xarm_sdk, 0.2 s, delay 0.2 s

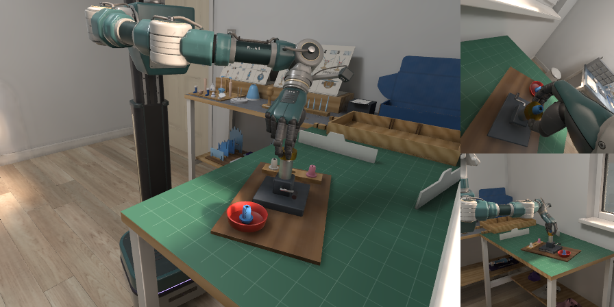R 632 103 940, 0 2 -100, 47 -88 -2, 34, tips 13 22 124, 24 70 125, 6 70 125, -10 42 56, -22 42 51. Camera 1063 -342 1179, -77 51 -39, 54 84 4
arm.set_servo_cartesian([631.8, 103.5, 940.5, -179.0, -0.3, 28.2])
arm.set_gripper_position(297)
arm.move_thumb(13.4, 21.9, 124.4)
arm.move_index(24.1, 70.4, 125.1)
arm.move_middle(5.5, 70.5, 124.7)
arm.move_ring(-10.0, 42.3, 56.0)
arm.move_little(-21.7, 41.5, 51.4)

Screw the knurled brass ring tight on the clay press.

arm.set_servo_cartesian([631.0, 104.0, 940.3, -178.7, 0.1, 33.5])
arm.set_gripper_position(329)
arm.move_thumb(13.5, 20.3, 124.4)
arm.move_index(24.4, 73.0, 125.6)
arm.move_middle(5.5, 71.6, 124.8)
arm.move_ring(-10.1, 42.6, 55.6)
arm.move_little(-21.2, 41.1, 51.8)
